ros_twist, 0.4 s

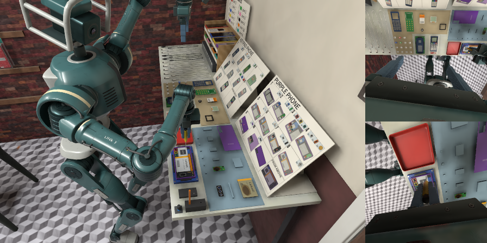R 412 -57 97, 0 0 -100, 98 20 0, 13. L 381 263 401, 0 0 -100, 0 -100 0, 110. Base. Camera 488 -760 776, -9 75 -65, 99 11 -2

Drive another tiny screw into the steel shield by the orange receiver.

right_twist: {linear: {x: -0.003, y: -0.001, z: 0.010}, angular: {x: 0.01, y: -0.01, z: 1.56}}
right_gripper: {position: 0.000}
left_twist: {linear: {x: 0.000, y: 0.000, z: 0.000}, angular: {x: 0.00, y: 0.00, z: 0.00}}
left_gripper: {position: 0.110}
cmd_vel: {linear: {x: 0.000, y: 0.000}, angular: {z: 0.000}}
